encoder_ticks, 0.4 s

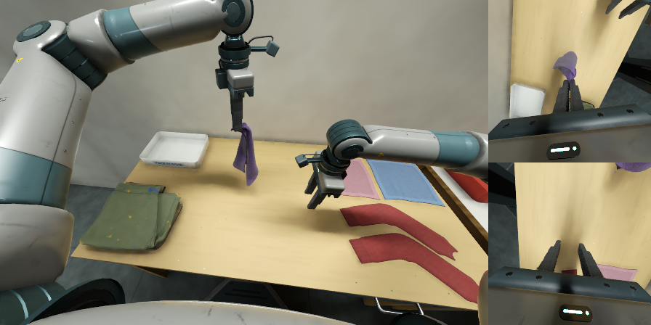R joints 83 47 -87 136 -95 92 -1, 430 -193 979, 0 1 -100, 100 -1 0, 45. L joints 105 24 -82 104 106 -100 15, 543 64 1178, 0 0 -100, -92 -40 0, 4. Torso joints 749. Base. Head 5 48. Camera 135 6 1472, 66 6 -75, 9 -100 0
2995,2580,1061,3593,971,3093,2039,45,3238,2323,1115,3227,3259,906,2222,4,749,0,0,2048,2106,2594

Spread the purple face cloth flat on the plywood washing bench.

2995,2580,1061,3593,971,3093,2039,45,3219,2323,1139,3250,3251,891,2026,1,749,0,0,2048,2106,2594
